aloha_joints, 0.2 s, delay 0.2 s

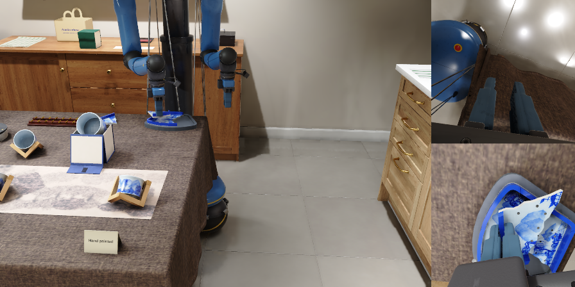R joints -33 8 99 0 -107 102, 423 4 847, 1 1 -100, -94 -35 -1, 6. L joints 21 -17 127 0 -110 -98, 305 300 857, 0 0 -100, 98 21 0, 22. Torso joints 700. Base. Camera 2149 398 1515, -90 -7 -42, -8 100 0
[0.360, -0.298, 2.221, 0.001, -1.921, -1.717, 0.24, -0.569, 0.148, 1.729, 0.003, -1.861, 1.788, 0.06, 0.700, 0.000, 0.000, 0.000]

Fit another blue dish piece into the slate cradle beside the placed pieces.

[0.360, -0.299, 2.221, 0.002, -1.921, -1.717, 0.24, -0.705, 0.319, 1.487, 0.013, -1.776, 1.918, 0.00, 0.700, 0.000, 0.000, 0.000]
